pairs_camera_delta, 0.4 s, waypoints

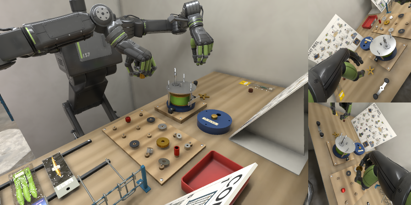R -41 -85 622, 7 87 49, 99 2 -16, 6, tips 18 32 106, 18 60 108, 6 45 63, -10 42 56, -22 42 51. L 189 -180 772, 6 87 50, -29 -46 84, 20, tips 15 -29 124, 24 -64 125, 6 -64 125, -10 -40 66, -21 -39 60. Base. Camera 408, -7 -87 -49

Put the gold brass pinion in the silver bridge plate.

R: position x=+78 y=-36 z=+24 rotation rx=+0.0 ry=-2.1 rz=-1.4 grip=-6 thumb thumb_x=+0 thumb_y=+2 thumb_z=-2 index index_x=+1 index_y=-6 index_z=-2 middle middle_x=+0 middle_y=-1 middle_z=+0 ring ring_x=+0 ring_y=+0 ring_z=+0 little little_x=+0 little_y=+0 little_z=+0 | L: position x=+0 y=+0 z=+0 grip=+1 thumb thumb_x=-1 thumb_y=+0 thumb_z=+0 index index_x=+0 index_y=+0 index_z=+0 middle middle_x=+0 middle_y=+0 middle_z=+0 ring ring_x=+0 ring_y=+0 ring_z=-1 little little_x=+0 little_y=+0 little_z=+0 | base forward=+0 left=+0 turn_left=+0.0
